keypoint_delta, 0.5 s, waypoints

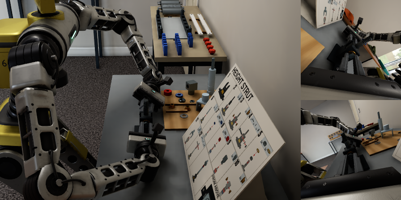R -15 611 986, -2 0 100, 99 17 2, 16. L -19 614 1074, -13 18 -98, -78 -63 -1, 16. Base. Camera 669, 0 46 89, 100 0 0

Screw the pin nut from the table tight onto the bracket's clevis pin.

R500491501527492501474541496 L481495499552536500536486500 B500500500
